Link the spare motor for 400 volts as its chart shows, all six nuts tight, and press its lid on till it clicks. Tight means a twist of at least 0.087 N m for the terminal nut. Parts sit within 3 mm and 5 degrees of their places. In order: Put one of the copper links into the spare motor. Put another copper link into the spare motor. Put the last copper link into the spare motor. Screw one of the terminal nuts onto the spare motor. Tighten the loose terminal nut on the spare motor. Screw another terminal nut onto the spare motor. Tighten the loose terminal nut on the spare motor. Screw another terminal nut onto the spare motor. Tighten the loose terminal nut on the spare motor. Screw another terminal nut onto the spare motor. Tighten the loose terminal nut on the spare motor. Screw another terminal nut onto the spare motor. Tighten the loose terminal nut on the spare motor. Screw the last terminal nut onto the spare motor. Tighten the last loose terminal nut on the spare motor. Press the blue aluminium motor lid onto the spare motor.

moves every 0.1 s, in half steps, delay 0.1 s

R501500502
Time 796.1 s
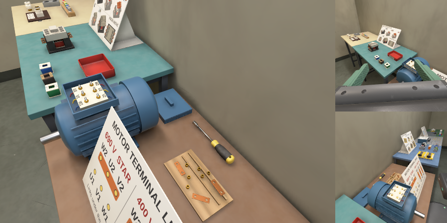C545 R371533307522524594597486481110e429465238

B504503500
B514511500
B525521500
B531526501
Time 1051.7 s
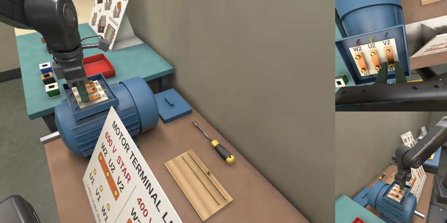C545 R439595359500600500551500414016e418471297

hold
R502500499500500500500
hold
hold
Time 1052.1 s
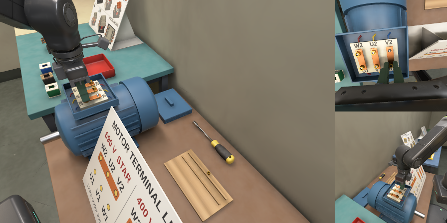C545 R439595359500600500552500415009e418471297

hold
R500500500500546500500
R500500500500592500500
R500500500501612502500
R500500500501612502500
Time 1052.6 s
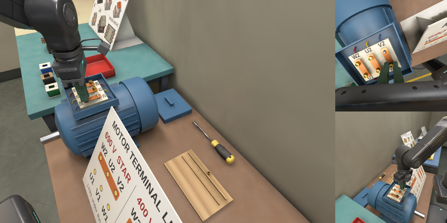C545 R439595359500600500501500400009e418471297

R500500500500612500500
R500500500500612500500
R500500500500610500500
R500500500500610500500
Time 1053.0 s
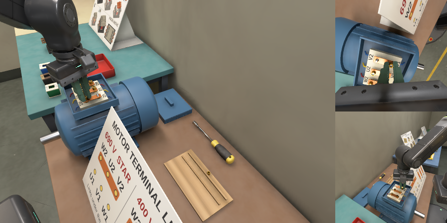C545 R439595359500600500427500432009e418471297

R500500500500612500500
R500500500500612500500
R499500498500612500500
R499500498501612502500
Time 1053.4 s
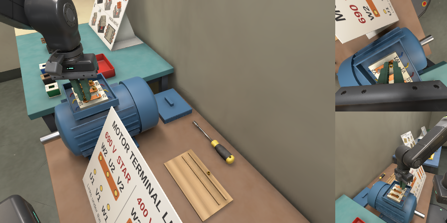C545 R439595359500600500400500508009e418471297

R499500498501610502500
R499500498500610500500
R499500498500612500500
R499500498501612502500
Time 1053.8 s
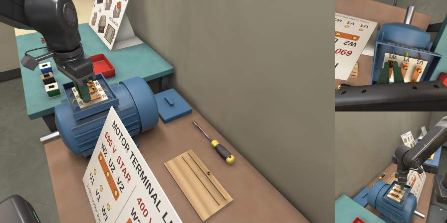C545 R440595359501600500439501579009e418471297

R497500500501612502500
R497500500501612502500
R497500500500610500500
R497500500500610500500
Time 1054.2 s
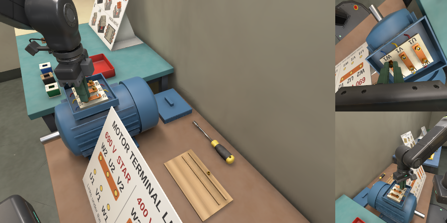C545 R440595359500600499517501599009e418471297

R497500500501612502500
R498500501503610500500
R498500501503596500500
R498500501501578502500
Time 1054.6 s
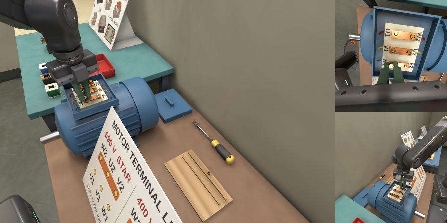C545 R440595359500600499577500564009e418471297

R498500501500566500500
R498500501500556500500
R498500501503546500500
R498500501503536500500
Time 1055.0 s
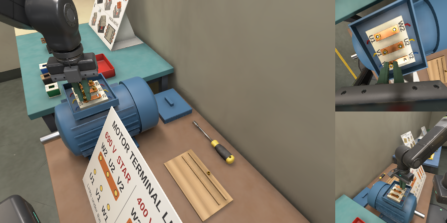C545 R439595359500600499598500519009e418471297

R498500501500522500500
hold
hold
R498500501503500500510
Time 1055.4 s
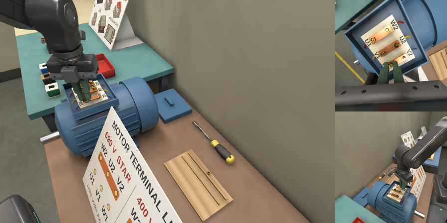C545 R439595359500600499600500509009e418471297

R498500501503500500507
hold
hold
R500498497500492500500
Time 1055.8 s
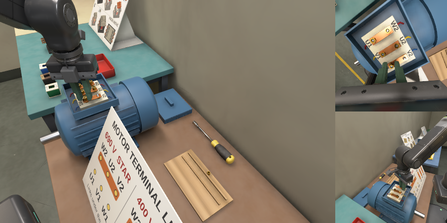C545 R439595359500600500600500509016e417471297

R500498497500454500500
R500498497500412500500
R500500497500392500500
R500500497500388500500
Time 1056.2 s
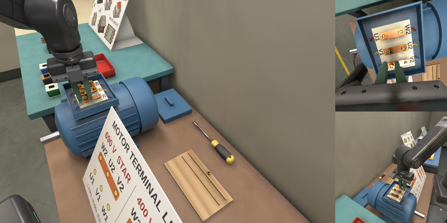C545 R439595359500600500581500559016e417471297

R502498499500388500500
R502498499500388500500
R500498497500388500500
R500500497500388500500
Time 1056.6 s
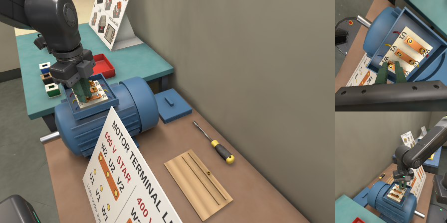C545 R439595359500600500510500600016e418471297

R499500498500386500500
R499500498500394500484
R500498497500434500500
R502498499
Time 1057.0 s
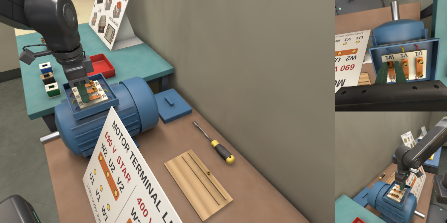C545 R439595359500600500443500582011e418471297

hold
R500498500500508500500
R500498500500542500500
R500498500500574500500
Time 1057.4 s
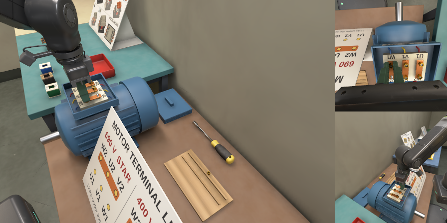C545 R439595359500600499452500588010e418471297

R500498500502558499500
hold
R500500500501506502500
R498500501501502502500
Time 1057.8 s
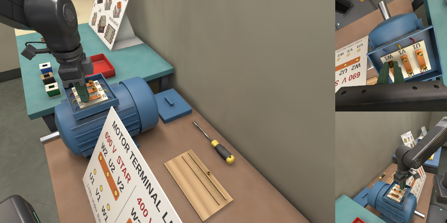C545 R439595359500600500476500597010e418471297

hold
R498500501500500500510
R500500500500500500506
hold
hold
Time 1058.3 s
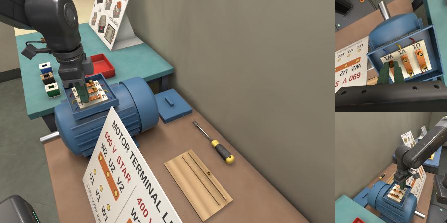C545 R439595359500600499477501597020e418471297

R499498498
hold
R500496497
R507482499
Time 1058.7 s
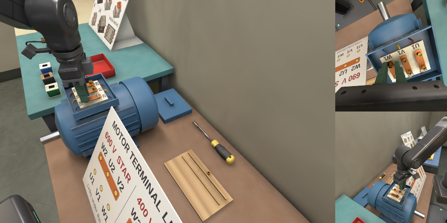C545 R439595359500600500477500597016e418471297

R518464501
R547450501500490500500
R578446500500476500500
R605462491500464500500
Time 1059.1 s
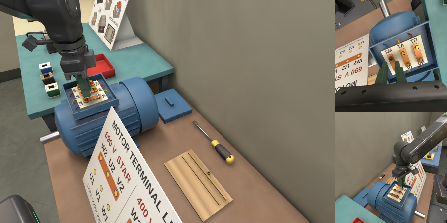C545 R446587360500600500471500596016e420470293

R619484483500454500500
R623510475500444500500
R621528469502436499500
R617544464500426497500
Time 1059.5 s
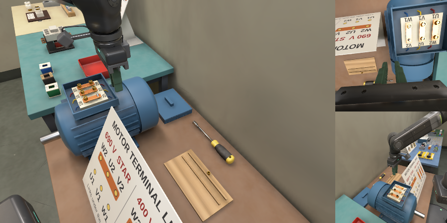C545 R471585356499600500439499579016e431472296

R610556462500418497500
R604566461500414497500
R600572462500412497500
R594578462499410498500
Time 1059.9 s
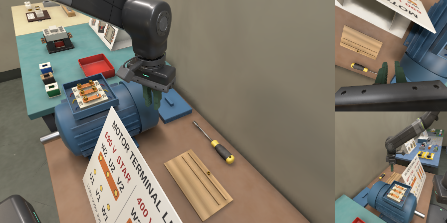C545 R495598349499600500405499530016e446479303

R590582462499410498500
R584588462500412497500
R581592464500414497500
R577596465500418497500
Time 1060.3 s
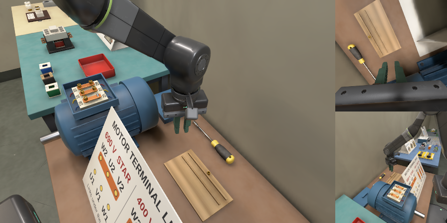C545 R514616341499600500406499465016e464491309

R574600468502426499500
R567600468502438499500
R557594473500448497500
R541578481500466497500
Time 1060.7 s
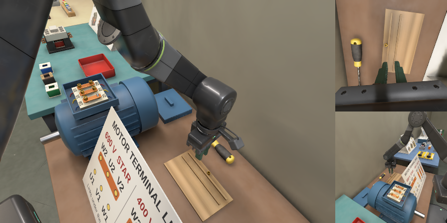C545 R530637335499600500435500424016e481506312

R524560489499482498500
R512538493499492498500
R505522496
R499510498
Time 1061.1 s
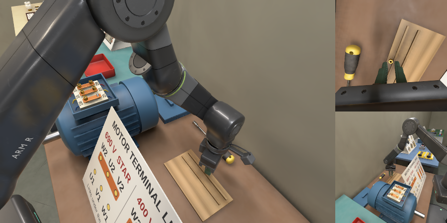C545 R536649332500600500446499416016e486514314

hold
hold
hold
R498504501502492499500
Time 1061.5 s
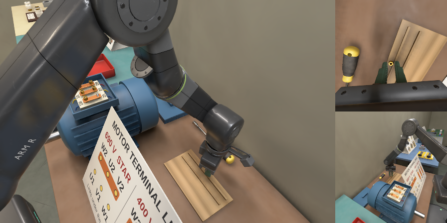C545 R535650332500600500446500416016e486514314

R497510502502484499500
R497512502500488500500
R498508501
R499504498
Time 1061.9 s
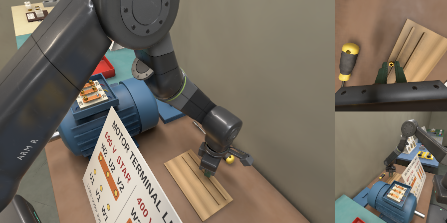C545 R535652333500600500452500412016e487516315

hold
hold
R497500500500500500484
hold
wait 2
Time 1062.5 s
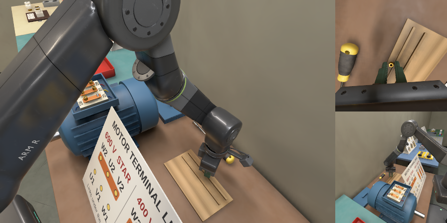C545 R535652333500600500452500412010e487516315

R500500500
hold
R499496498
R499486498
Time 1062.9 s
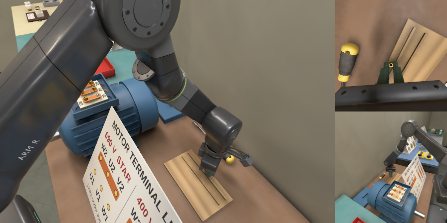C545 R535652333500600500452500412009e487516315

R499476498
R497474500
R497480500
R498488501
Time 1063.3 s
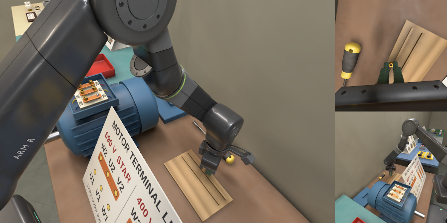C545 R535648333500600500452500412009e485513314

hold
hold
R499498498
R497496500
R488478501500496500500
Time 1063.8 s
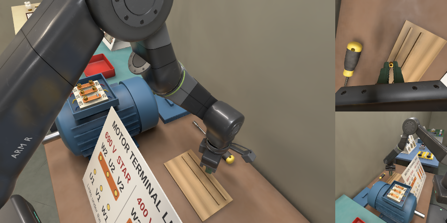C545 R535647333500600500452500412009e485512314

R478456507500492500500
R456430515500482500500
R435414521500472500500
R421406526500462500500
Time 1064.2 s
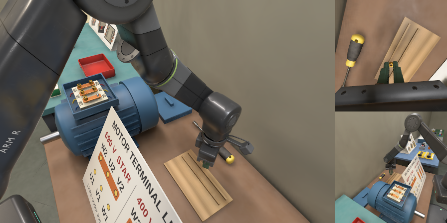C545 R528636335500600500461500408009e475501312

R417408527500456500500
R414408529500452500500
R411408529500448503500
R411412529500444503500
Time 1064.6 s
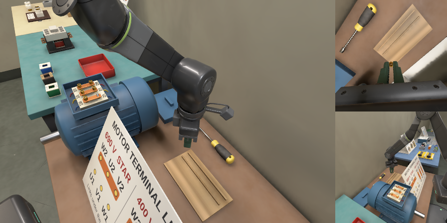C545 R511616341501600500494500400009e457486307

R409414530500442500500
R408416532500442500500
R405418531498440501500
R403424532500438503500
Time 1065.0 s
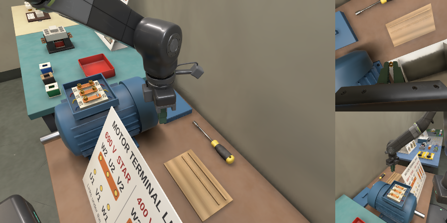C545 R491598347501600500536500407009e439475299

R399430536501438502500
R394440537501438502500
R388452539498440501500
R388478542498444501500
